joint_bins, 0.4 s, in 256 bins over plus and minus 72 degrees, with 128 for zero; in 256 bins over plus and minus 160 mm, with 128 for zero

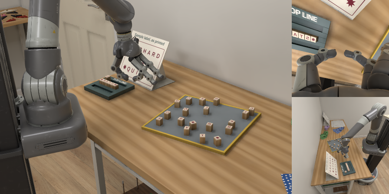R joints -69 19 -29 118 -7 53 67, 408 302 83, 5 -5 -100, 71 -70 7, 20, tips 0 -23 158, 30 125 157, 0 21 161, -30 125 157. Torso joints 679. Base. Camera 45 -1201 748, 24 87 -44, 95 -30 -5

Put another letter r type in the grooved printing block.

151 119 138 138 127 120 54 35 128 128 128 128 128 128 128 128 128 128 128 128 128 128 128 128
